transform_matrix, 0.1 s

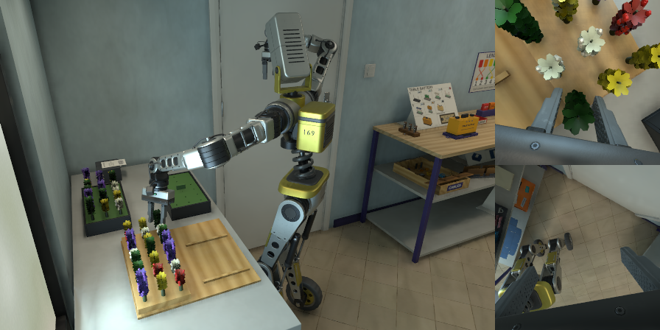R 297 -358 475, 0 0 -100, 0 -100 0, 110. L 355 521 87, -3 26 -97, 100 10 0, 41. Base. Camera -467 1410 839, 41 -81 -41, -89 -45 0
right matrix: 1.000 0.001 0.001 0.297 0.001 -1.000 0.000 -0.358 0.001 0.000 -1.000 0.475; gripper: 0.110
left matrix: -0.095 0.995 -0.026 0.355 0.961 0.098 0.258 0.521 0.259 0.000 -0.966 0.087; gripper: 0.041
base: 0.000 0.000 0.000

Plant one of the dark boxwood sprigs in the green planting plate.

left gripper: 0.001
